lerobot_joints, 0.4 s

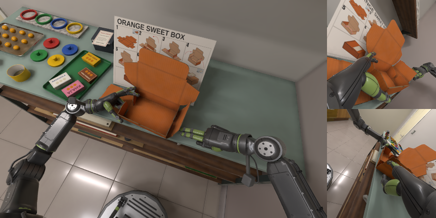R joints 97 35 -94 78 133 -63 -58, 521 -71 935, 1 15 -99, -3 99 15, 59, tips 24 76 101, 27 143 96, 14 156 97, -9 38 59, -21 38 54. L joints 15 48 -3 87 132 -54 -2, 505 274 917, 1 -99 -12, -98 1 -20, 96, tips 10 8 124, 27 -143 97, 11 -126 122, -10 -37 59, -21 -38 54. Torso joints 309. Base. Camera 299 24 1510, 43 18 -89, 49 -87 6
{"right_j1.pos": 97.4, "right_j2.pos": 35.1, "right_j3.pos": -93.6, "right_j4.pos": 77.6, "right_j5.pos": 132.7, "right_j6.pos": -63.4, "right_j7.pos": -58.1, "right_grip.pos": 61, "right_thumb_x.pos": 23.9, "right_thumb_y.pos": 75.7, "right_thumb_z.pos": 100.6, "right_index_x.pos": 27.3, "right_index_y.pos": 143.1, "right_index_z.pos": 96.4, "right_middle_x.pos": 13.8, "right_middle_y.pos": 156.2, "right_middle_z.pos": 97.5, "right_ring_x.pos": -9.4, "right_ring_y.pos": 37.9, "right_ring_z.pos": 58.9, "right_little_x.pos": -21.5, "right_little_y.pos": 38.0, "right_little_z.pos": 54.2, "left_j1.pos": 14.7, "left_j2.pos": 47.9, "left_j3.pos": -3.2, "left_j4.pos": 86.7, "left_j5.pos": 132.4, "left_j6.pos": -53.9, "left_j7.pos": -2.0, "left_grip.pos": 100, "left_thumb_x.pos": 9.8, "left_thumb_y.pos": 7.6, "left_thumb_z.pos": 123.7, "left_index_x.pos": 26.7, "left_index_y.pos": -143.3, "left_index_z.pos": 96.7, "left_middle_x.pos": 11.3, "left_middle_y.pos": -125.9, "left_middle_z.pos": 122.0, "left_ring_x.pos": -9.6, "left_ring_y.pos": -37.3, "left_ring_z.pos": 58.8, "left_little_x.pos": -21.0, "left_little_y.pos": -37.8, "left_little_z.pos": 54.5, "t1.pos": 309.4, "forward.pos": 0.0, "left.pos": 0.0, "turn_left.pos": 0.0}

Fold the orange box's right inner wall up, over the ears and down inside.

{"right_j1.pos": 97.4, "right_j2.pos": 35.0, "right_j3.pos": -93.6, "right_j4.pos": 77.5, "right_j5.pos": 132.7, "right_j6.pos": -63.5, "right_j7.pos": -58.1, "right_grip.pos": 54, "right_thumb_x.pos": 23.6, "right_thumb_y.pos": 75.1, "right_thumb_z.pos": 100.7, "right_index_x.pos": 27.2, "right_index_y.pos": 143.0, "right_index_z.pos": 96.4, "right_middle_x.pos": -7.6, "right_middle_y.pos": 144.7, "right_middle_z.pos": 109.4, "right_ring_x.pos": -9.5, "right_ring_y.pos": 37.9, "right_ring_z.pos": 58.5, "right_little_x.pos": -21.2, "right_little_y.pos": 38.0, "right_little_z.pos": 54.3, "left_j1.pos": 14.7, "left_j2.pos": 47.8, "left_j3.pos": -2.9, "left_j4.pos": 86.6, "left_j5.pos": 132.1, "left_j6.pos": -54.1, "left_j7.pos": -1.9, "left_grip.pos": 100, "left_thumb_x.pos": 5.6, "left_thumb_y.pos": 6.8, "left_thumb_z.pos": 123.3, "left_index_x.pos": 26.7, "left_index_y.pos": -143.2, "left_index_z.pos": 96.8, "left_middle_x.pos": -3.0, "left_middle_y.pos": -119.0, "left_middle_z.pos": 124.9, "left_ring_x.pos": -9.7, "left_ring_y.pos": -37.2, "left_ring_z.pos": 58.4, "left_little_x.pos": -20.5, "left_little_y.pos": -37.9, "left_little_z.pos": 54.7, "t1.pos": 309.0, "forward.pos": 0.0, "left.pos": 0.0, "turn_left.pos": 0.0}
